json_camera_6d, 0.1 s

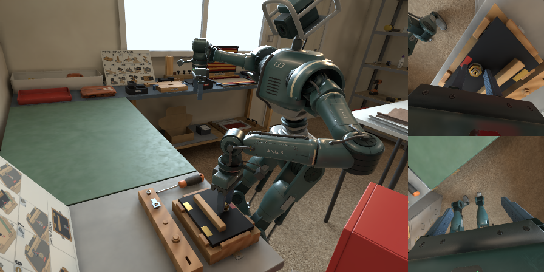R -30 -196 1161, -7 90 43, -19 -43 88, 110. L 62 204 761, -8 90 42, -54 32 -78, 38. Base. Camera 1376, 7 -90 -43
{"right": {"position": [-0.030, -0.196, 1.161], "rotation": [-0.979, 0.019, -0.205, -0.192, -0.434, 0.880], "gripper": 0.110}, "left": {"position": [0.062, 0.204, 0.761], "rotation": [0.835, 0.293, -0.465, -0.544, 0.316, -0.777], "gripper": 0.038}, "base": [0.000, 0.000, 0.000]}

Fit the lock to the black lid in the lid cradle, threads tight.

{"right": {"position": [-0.030, -0.196, 1.161], "rotation": [-0.979, 0.019, -0.204, -0.192, -0.434, 0.880], "gripper": 0.110}, "left": {"position": [0.062, 0.205, 0.761], "rotation": [0.994, 0.102, -0.030, -0.071, 0.424, -0.903], "gripper": 0.038}, "base": [0.000, 0.000, 0.000]}
